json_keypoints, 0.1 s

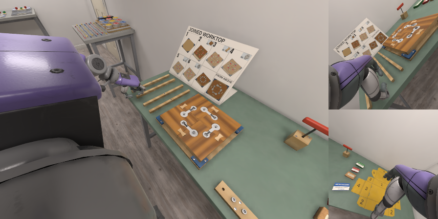R 277 -417 401, 0 0 -100, 99 -17 0, 96, tips 15 -12 123, 21 106 124, 4 106 125, -13 107 122. L 273 509 83, 10 6 -99, -96 28 -8, 11, tips 17 -29 106, 17 -66 107, 6 -44 73, -10 -40 65. Base. Head 53 49. Camera 114 62 505, 39 52 -76, 80 -60 0
{"right": {"points": [277.1, -417.0, 520.7, 219.8, -407.2, 400.8, 334.1, -427.1, 400.7], "thumb": [15.0, -12.1, 123.0], "index": [21.1, 105.7, 124.2], "middle": [4.0, 106.4, 125.3], "ring": [-12.5, 106.8, 121.6]}, "left": {"points": [261.4, 501.0, 202.2, 258.4, 513.0, 81.8, 288.0, 504.3, 84.2], "thumb": [17.0, -28.8, 106.3], "index": [17.5, -65.6, 107.3], "middle": [6.3, -43.8, 73.1], "ring": [-9.8, -40.1, 64.8]}, "base": [0.0, 0.0, 0.000], "head": [0.927, 0.856]}

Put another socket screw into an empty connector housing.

{"right": {"points": [277.2, -416.8, 520.4, 219.9, -407.0, 400.5, 334.2, -426.9, 400.3], "thumb": [14.9, -12.0, 123.1], "index": [21.1, 105.6, 124.3], "middle": [3.9, 106.3, 125.3], "ring": [-12.6, 106.7, 121.6]}, "left": {"points": [276.6, 459.6, 200.7, 273.0, 471.6, 80.3, 303.9, 462.7, 82.8], "thumb": [17.0, -27.4, 106.6], "index": [17.5, -65.8, 108.1], "middle": [6.3, -43.8, 74.6], "ring": [-9.8, -40.1, 65.8]}, "base": [0.0, -0.1, 0.000], "head": [0.925, 0.856]}
